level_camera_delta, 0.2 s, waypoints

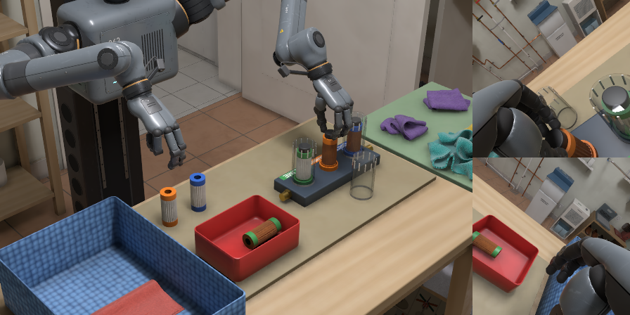R -161 912 1440, 0 100 0, 65 0 -76, 64, tips 17 6 123, 27 87 125, 6 87 125, -13 40 67. L 230 1008 1695, 0 100 0, -68 0 74, 24, tips 17 -26 124, 25 -66 125, 6 -66 125, -13 -40 67. Base. Camera 1990, 0 54 84, 100 1 0

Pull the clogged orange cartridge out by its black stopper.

R500500499500500500501t500500500i500500500m500500500r500500500 L500501500500498500498t500500500i500501500m500505500r500500500 B500500500
